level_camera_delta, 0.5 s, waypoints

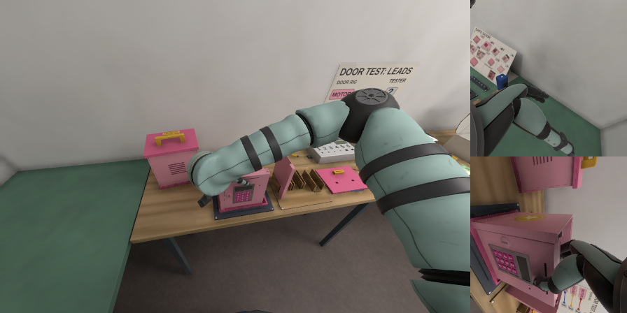R 44 373 321, 67 74 11, -23 6 97, 25, tips 15 20 105, 20 58 105, 6 57 105. L -481 118 110, -58 50 64, 55 -33 77, 81, tips 13 10 103, 18 -89 104, 3 -89 105. Base. Head -10 32. Camera 528, 2 67 75, 100 -3 0

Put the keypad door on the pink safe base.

R500502500500500500486t499500500i500499500m500499500 L500500500 B500500500
